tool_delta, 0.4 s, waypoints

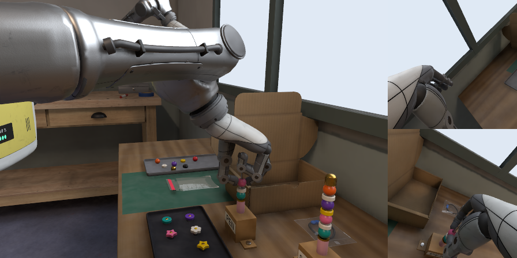R 89 220 485, 0 99 12, 100 0 2, 3, tips 18 38 122, 19 65 124, 7 48 67, -11 46 60. L -33 -15 1137, 0 100 0, -100 0 -2, 104, tips 9 10 133, 25 -112 135, 6 -113 135, -11 -113 131. Camera 323, 0 23 97, 100 0 0

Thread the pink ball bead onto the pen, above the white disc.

R499500501500500500503t500498500i500501500m500500500r500499500 L500500500
